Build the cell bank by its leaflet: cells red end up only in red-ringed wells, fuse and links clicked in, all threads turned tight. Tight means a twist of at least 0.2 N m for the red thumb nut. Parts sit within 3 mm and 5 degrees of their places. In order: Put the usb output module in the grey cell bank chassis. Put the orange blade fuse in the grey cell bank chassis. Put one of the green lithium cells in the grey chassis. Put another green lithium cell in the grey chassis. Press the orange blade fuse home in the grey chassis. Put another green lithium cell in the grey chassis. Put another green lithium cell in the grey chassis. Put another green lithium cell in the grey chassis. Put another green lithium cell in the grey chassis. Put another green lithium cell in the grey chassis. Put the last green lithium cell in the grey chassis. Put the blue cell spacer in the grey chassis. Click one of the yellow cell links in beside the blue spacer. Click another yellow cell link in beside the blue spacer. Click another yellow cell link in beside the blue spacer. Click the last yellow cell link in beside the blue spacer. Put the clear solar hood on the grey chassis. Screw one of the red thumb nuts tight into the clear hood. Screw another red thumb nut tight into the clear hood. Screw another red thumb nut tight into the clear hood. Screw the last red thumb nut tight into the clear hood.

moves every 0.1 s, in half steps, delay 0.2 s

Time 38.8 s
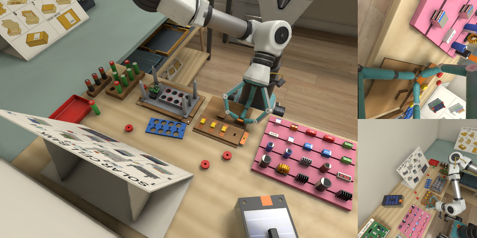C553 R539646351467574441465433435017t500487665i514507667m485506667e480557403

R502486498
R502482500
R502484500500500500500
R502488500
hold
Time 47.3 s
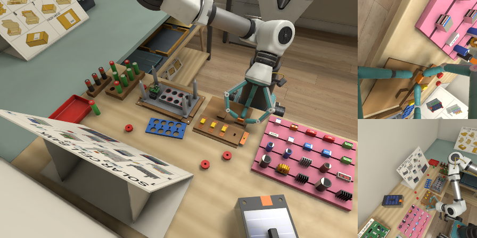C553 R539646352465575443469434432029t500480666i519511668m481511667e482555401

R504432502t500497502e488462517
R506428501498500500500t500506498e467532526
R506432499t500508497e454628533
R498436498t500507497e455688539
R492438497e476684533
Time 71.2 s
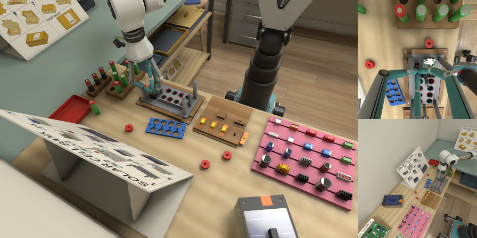C553 R467632384506600497585496552003t500493698i506505699m492505699e448571477

R434406482504534500500t500488501
R399430471506554503500t500495500
R373458466506568503500t500501500
R360476462505576505500i501500500
R354490462505578507500
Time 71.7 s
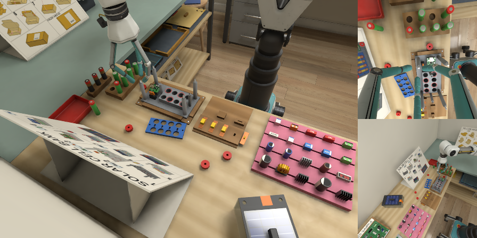C553 R458615382505600497592496539029t500478699i517510699m483510699e448565472

R355502464505578507500e507496440
R363520465505570507500e510498439
R379538469503560506500
R416554479501540506500
R455560490
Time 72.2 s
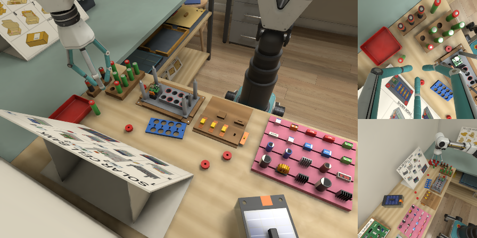C553 R431613375503600499600497492029t500479699i518510699m482510699e449564461

R484546498
hold
hold
hold
hold
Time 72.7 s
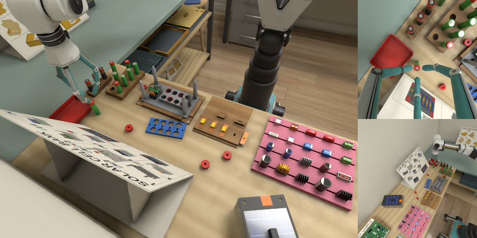C553 R417623371501600500596499471029t500479699i518510699m482510699e449567457

hold
R504518500
R504536500
R504544500
R502536500
R504520500
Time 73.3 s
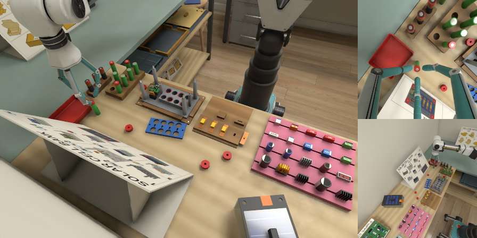C553 R417626371500600500596500471029t500479699i518510699m482510699e449568457

hold
R504502500
hold
hold
hold
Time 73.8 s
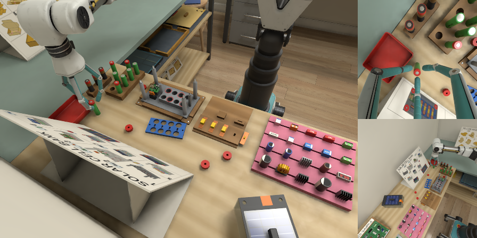C553 R417631371500600500596500471029t500479699i518510699m482510699e449570458

Rt500504500i496498500m504498500
hold
Rt500504500i496498500m504498500
Rt500504500i496498500m503498500
Rt500503499i496498499m504498499
Rt500507498i491495497m509495497
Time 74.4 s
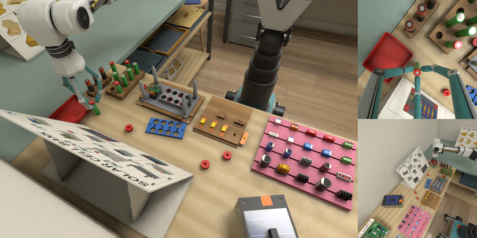C553 R417631371500600500596500471020t500484699i514508699m486508699e449570458

Rt500511497i486492495m514492495
Rt500510497i487492495
R504490502m512493495
R504480502
R514462502500498500500
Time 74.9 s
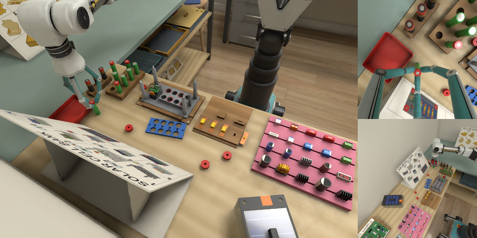C553 R417631371500600500596500471013t500487699i511507699m489506699e449570458

R532444500500492500500
R564432500500482500500
R603430501500470502500e496476514
R635438501500458500500
R657450503500452500500
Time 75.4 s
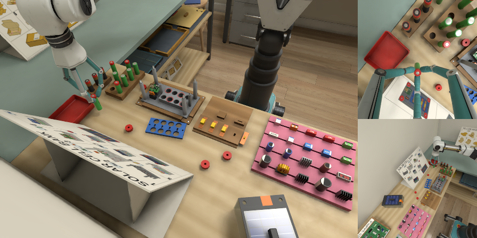C553 R421624371500600500597500474013t500487699i512507699m489506699e449568458

R665462502502448498500
R669472503502448498500
R673480501502448498500
R673488503500448498500i487492495m512495496e505496476
R671496503500448498500e506496470
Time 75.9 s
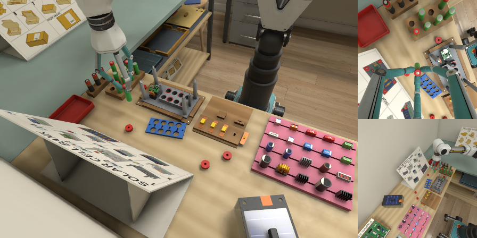C553 R450615371499600500600501506013t500487699i512507699m489506699e449565460

R669502503500450498500
R651514503500458498500
R623522503500470498500
R582522502
R546516504500492498500
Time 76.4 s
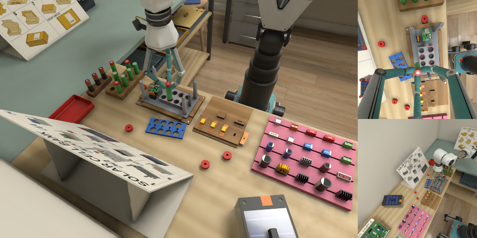C553 R484615371499600500592501540013t500487698i512507699m489506699e450565453

hold
hold
Rt500508497i487491494m513496495
R504496500
hold
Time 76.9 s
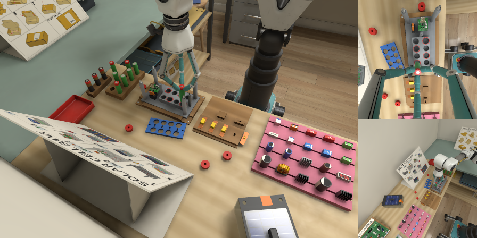C553 R494618371500600500588500547013t500487698i512507699m489506699e451567449

Rt500507498i486493495m512495496
hold
R504496500
Ri485492494
hold
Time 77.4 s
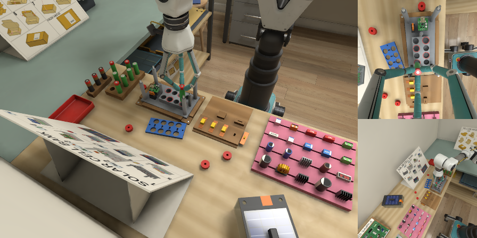C553 R494618371500600500588500547013t500487698i513507699m490507699e451567449

hold
R504514500
R504530500
R504540500
R504540500
R504536500
R502530500
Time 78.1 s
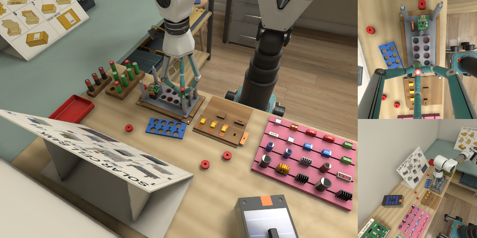C553 R495621371500600500588500547013t500487698i512507699m490507699e451568449

R502522500
Ri485493494
hold
R504502502
hold
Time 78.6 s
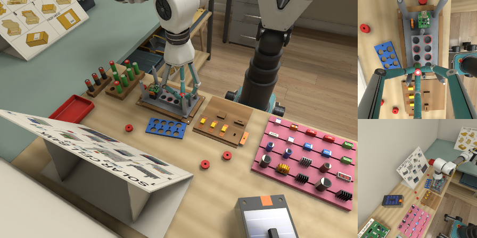C553 R495627371500600500588500547013t500487698i512507699m490507699e451571450

hold
Rt500504499i492497498m506498498
R504500500t500501500i500500501m501500500
Rt500499500i501500500m499500500
R504498500t500498500i501501500m499501500
R504486502t500497500i501501499m498501500
R500470504t500497500i502501500m498502500
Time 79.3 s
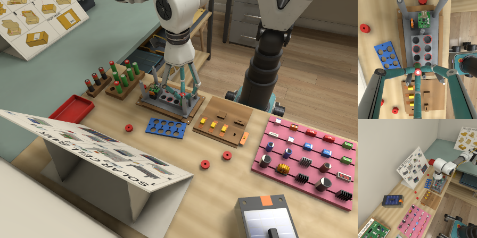C553 R495627371500600500588500547016t500487699i514508700m489507699e451571450

R486448512500504500500t500497500i503501500m497502500
R466432528500512500500t500497500i503501500m496502500
R433438552500534500500i502501500m496501500e482468576
R402454576500554500500t500498500i501501500e480474612
R382472592500570500500t500498501e483482633
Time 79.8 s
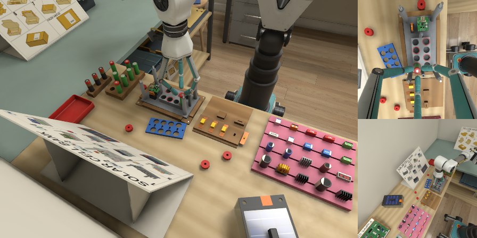C553 R494623372500600500589500546023t500482699i516509699m486509699e450569452

R373484599502576500500m499501501e491490638
R371494601502578502500
R373504601502578502500
R375512601502578502500
R379522596502572500500
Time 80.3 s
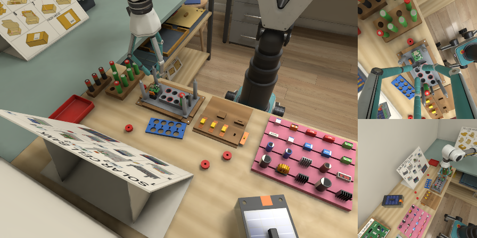C553 R470615389501600500600499502029t500479700i518510699m482511700e448565476

R402530578500556500500
R428536558500538502500
R459526535
R482514516
hold
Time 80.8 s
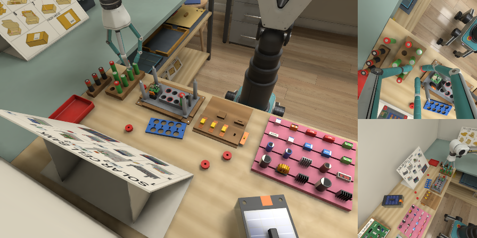C553 R447620407501600500591499458029t500479700i518510699m482511700e450565498

hold
hold
hold
R504518502
R504536502
R504544502
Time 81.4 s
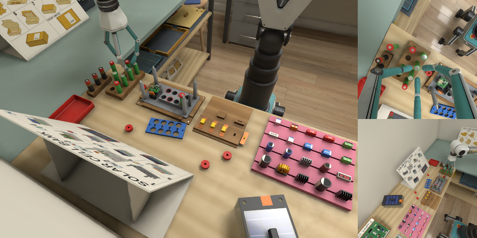C553 R444623409500600500589500455029t500479700i518510699m482511700e451565500

R502536502
R502522500
hold
hold
hold
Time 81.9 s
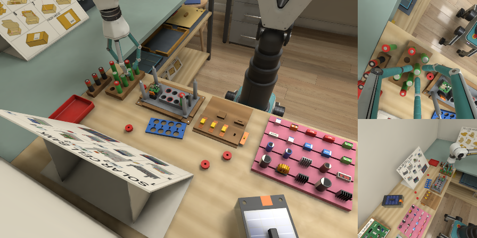C553 R444630409500600500589500455029t500479700i518510699m482511700e451566501

hold
Rt500505500i496498500m505497500
hold
Rt500505500m505497499
Rt500501500i500501500m501499499
Rt500505499i495497499m506496498
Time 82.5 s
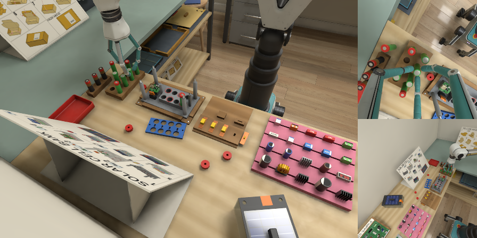C553 R444630409500600500589500455020t500483700i514508699m486508700e451566501

Rt500502500i499499500m501499500
Rt500502499i498499499m502499499
Rt500506498i493496498m506497498
Rt500510496i488493495m512493495
Ri487492495m512493495
